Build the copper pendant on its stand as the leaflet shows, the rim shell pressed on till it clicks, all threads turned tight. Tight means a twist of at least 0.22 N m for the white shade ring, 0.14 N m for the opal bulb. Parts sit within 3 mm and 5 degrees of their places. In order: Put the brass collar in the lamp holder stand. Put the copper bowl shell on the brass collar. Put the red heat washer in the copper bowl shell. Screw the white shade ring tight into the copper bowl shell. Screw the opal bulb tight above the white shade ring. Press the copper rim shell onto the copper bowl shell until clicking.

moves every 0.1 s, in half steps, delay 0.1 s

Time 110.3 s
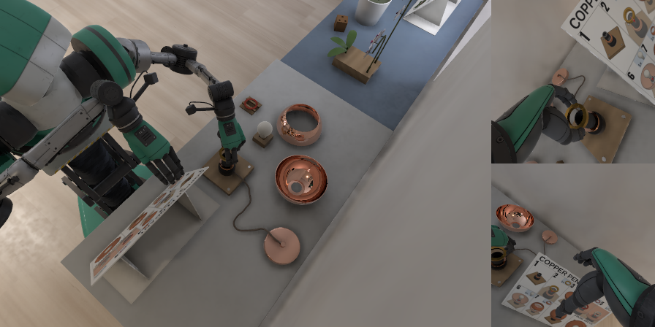C563 R459683342500600500578500437096t515488623i521606624m504606625r487607622l472604602e383649295 L500738379500600500463500593051t515486625i524420626m506420625r490457556l478458551e456724469

L498510500
L498518498
L498522498
L500520500
L500522500
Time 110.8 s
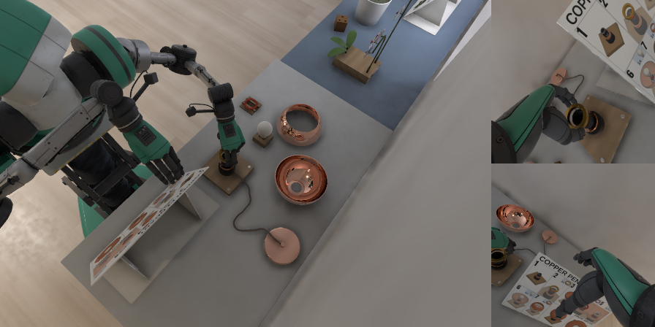C563 R459683342500600500578500437096t515488623i521606624m504606625r487607622l472604602e383649295 L500741378500600500463500593051t515486625i524420626m506420625r490457556l478458551e455725469

L500526500
L498536500
L500542500
L500542500e482518501
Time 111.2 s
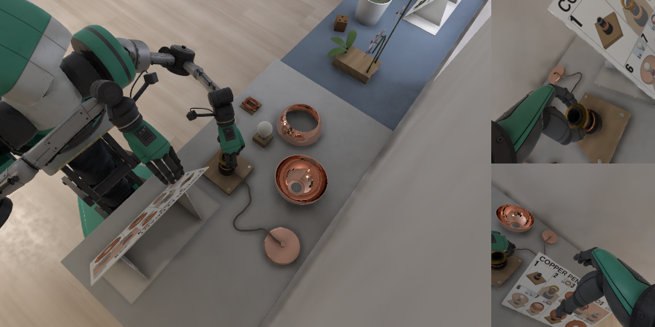C563 R459683342500600500578500437096t515488623i521606624m504606625r487607622l472604602e383649295 L500746378500600500463500593051t515486625i524420626m506420625r490456556l478458551e453726470

L500536500
L500522500
hold
hold
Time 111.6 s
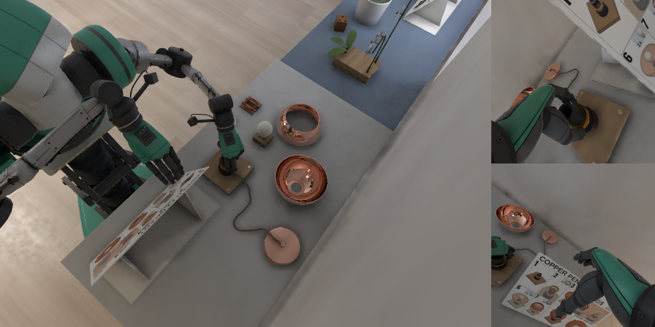C563 R459683342500600500578500437096t515488623i521606624m504606625r487607622l472604602e383649295 L500753378500600500463500593051t515486625i524421626m506420625r490457556l478458551e450729470

hold
Lt500491499i499504499m500505499
Lt500497500i500501500m500502500
Lt500501500i500499500m500499500
Lt500501500i500498500
Lt500502500i500498500m500498500
Lt500502500i500497500m500497500
